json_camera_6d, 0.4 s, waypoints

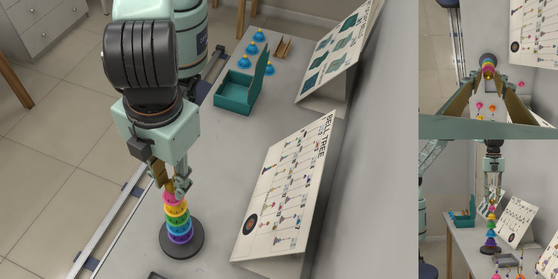R -82 93 695, 1 60 80, 84 43 -33, 40. Base. Camera 935, -1 -60 -80
{"arm": {"position": [-0.082, 0.093, 0.695], "rotation": [0.539, -0.676, 0.503, 0.843, 0.425, -0.331], "gripper": 0.040}, "base": [0.000, 0.000, 0.000]}

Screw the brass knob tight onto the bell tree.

{"arm": {"position": [-0.082, 0.093, 0.695], "rotation": [-0.117, -0.795, 0.595, 0.993, -0.096, 0.066], "gripper": 0.040}, "base": [0.000, 0.000, 0.000]}
